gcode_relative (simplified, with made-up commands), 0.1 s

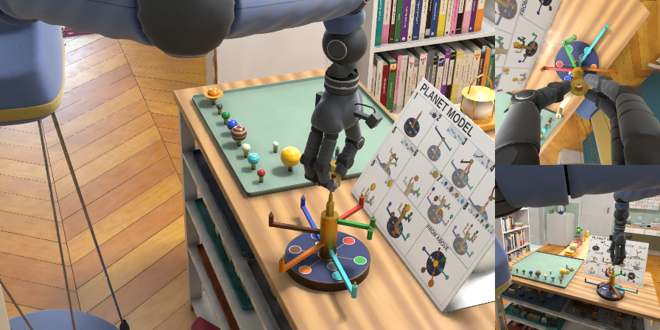R 660 -425 212, -3 -1 -100, -81 -58 4, 21, tips 0 -21 175, 15 21 177, -15 23 177. Base. Camera 274 -1669 1047, 15 83 -53, 98 -18 -1

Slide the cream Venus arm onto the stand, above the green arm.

G91 G1 X-0.2 Y0.1 Z-6.2 A0.0 B0.0 C0.0 S6.6
